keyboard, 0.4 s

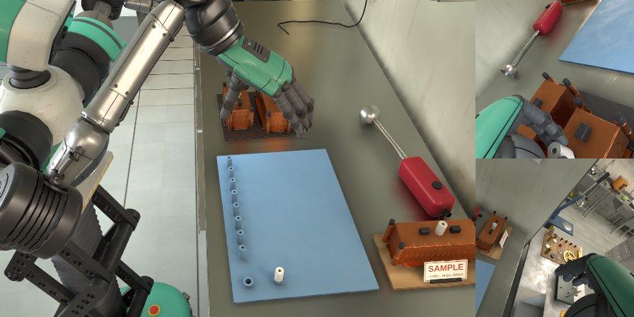R 43 413 537, 0 100 0, 98 0 -18, 96, tips 15 -12 123, 21 106 124, 4 106 125, -13 107 122, -28 104 102. L 11 866 1291, -1 100 -5, -93 1 38, 11, tips 15 -33 124, 24 -56 126, 6 -61 125, -10 -43 56, -22 -42 51. Base. Camera 990, 1 68 73, 100 -1 0

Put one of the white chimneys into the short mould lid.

L> f4 x11 thumb -2 3 1 index 1 -1 1 middle 0 -1 0
